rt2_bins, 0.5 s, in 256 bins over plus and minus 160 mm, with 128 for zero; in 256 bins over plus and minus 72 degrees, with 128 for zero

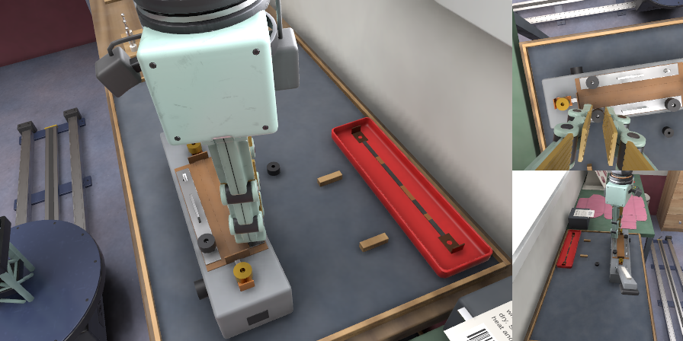R 609 -507 887, 0 0 -100, 28 96 0, 19. Camera 562 -781 1245, 16 67 -72, 94 -34 -11

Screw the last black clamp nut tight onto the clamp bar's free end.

0 128 128 130 128 128 128 206
